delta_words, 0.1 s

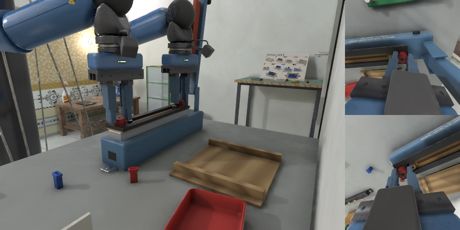R -109 116 437, 0 100 0, 78 0 63, 23. L 20 115 627, 0 100 0, 78 0 63, 23. Base. Camera 224, 0 25 97, 100 -1 0

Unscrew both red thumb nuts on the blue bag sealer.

R right 1 near 1 cw 2 open 15 L right 1 near 2 cw 2 open 15 B500500500
